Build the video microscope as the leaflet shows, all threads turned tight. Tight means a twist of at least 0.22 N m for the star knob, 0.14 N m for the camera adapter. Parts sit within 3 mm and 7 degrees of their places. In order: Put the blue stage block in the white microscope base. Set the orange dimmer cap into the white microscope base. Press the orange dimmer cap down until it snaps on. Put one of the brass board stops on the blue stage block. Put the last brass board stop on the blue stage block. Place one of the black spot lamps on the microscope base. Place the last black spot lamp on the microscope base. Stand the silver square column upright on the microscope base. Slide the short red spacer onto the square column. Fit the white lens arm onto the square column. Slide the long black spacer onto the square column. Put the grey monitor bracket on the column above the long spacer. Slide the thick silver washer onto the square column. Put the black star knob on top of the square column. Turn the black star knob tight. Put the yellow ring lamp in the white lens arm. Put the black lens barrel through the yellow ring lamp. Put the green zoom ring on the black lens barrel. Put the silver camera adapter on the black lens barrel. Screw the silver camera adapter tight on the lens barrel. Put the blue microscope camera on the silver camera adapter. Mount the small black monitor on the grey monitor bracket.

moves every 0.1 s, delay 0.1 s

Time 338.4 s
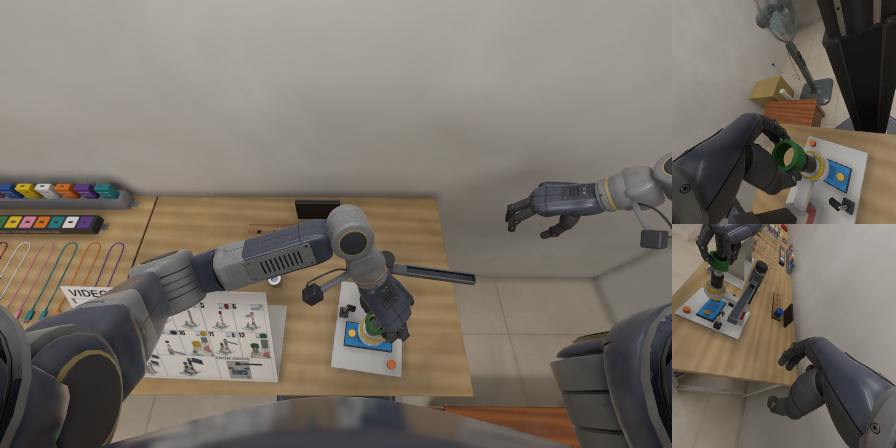C561 R604639326500600500407500536050t516514625i524579626m506579626r490540566l479539560e627572245 L522654282499600503433497575042t515482624i524425626m506424625r490457556l478459551e434617289 E500560

L498510500
L499503499
hold
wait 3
L498499499
hold
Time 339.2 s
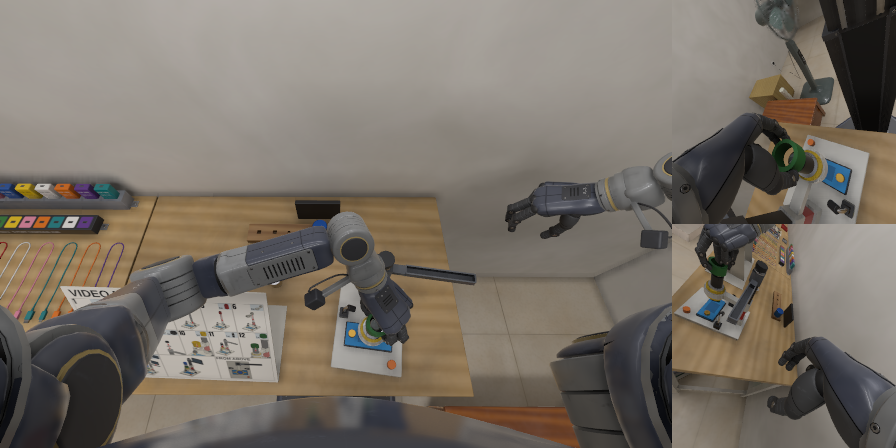C561 R604639326500600500407500536050t516514625i524579626m506579626r490540566l479539560e627572245 L523659282499600503433498574042t515482624i524425626m506424625r490457556l478459551e434618287 E500560

L498500498
hold
hold
L499502501499501500500
L498505502
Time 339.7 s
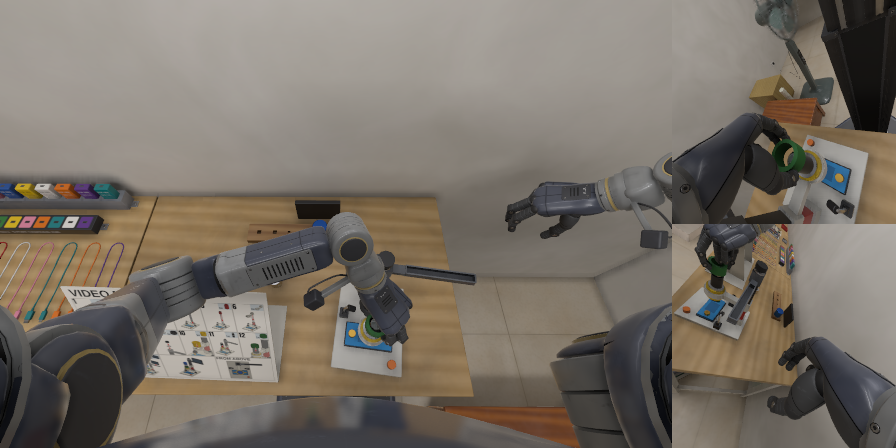C561 R604639326500600500407500536050t516514625i524579626m506579626r490540566l479539560e627572245 L523659281499600503433498574042t515482624i524425626m506424625r490457556l478459551e434618286 E500560

L498506502499501500500t503478495
L499505500
L499504499
L499504499
L499504499
